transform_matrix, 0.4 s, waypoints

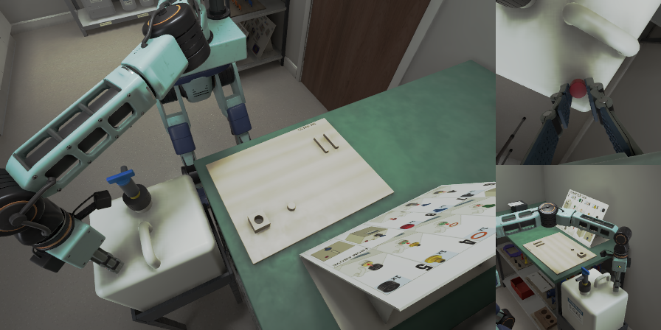R 570 -374 30, 0 0 -100, 74 67 0, 25. Base. Camera 843 -145 597, -54 21 -81, 41 91 -3
matrix: -0.673 0.739 -0.001 0.570 0.739 0.673 0.004 -0.374 0.004 0.002 -1.000 0.030; gripper: 0.025
base: 0.000 0.000 0.000

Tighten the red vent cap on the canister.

matrix: -0.661 0.750 -0.009 0.569 0.750 0.662 0.010 -0.373 0.014 0.000 -1.000 0.028; gripper: 0.042
